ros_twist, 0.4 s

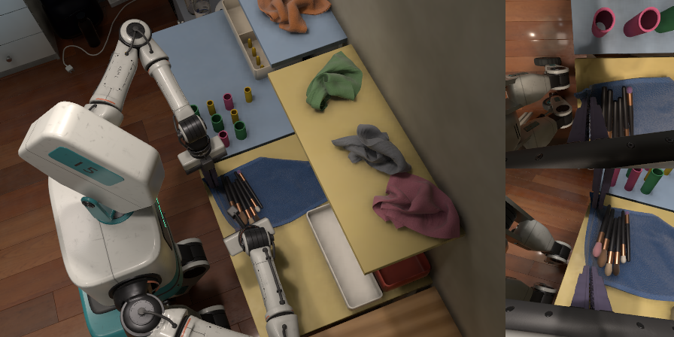R 319 -3 44, -7 50 -86, 99 13 0, 4. L 294 178 42, 2 -14 -99, 99 13 0, 4. Base. Camera 267 -600 1515, 9 46 -88, 93 -35 -9

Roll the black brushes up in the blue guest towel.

right_twist: {linear: {x: -0.073, y: -0.002, z: 0.000}, angular: {x: -0.01, y: 0.01, z: -0.09}}
right_gripper: {position: 0.000}
left_twist: {linear: {x: -0.058, y: -0.001, z: -0.001}, angular: {x: -0.01, y: 0.00, z: -0.09}}
left_gripper: {position: 0.000}
cmd_vel: {linear: {x: 0.000, y: 0.000}, angular: {z: 0.000}}
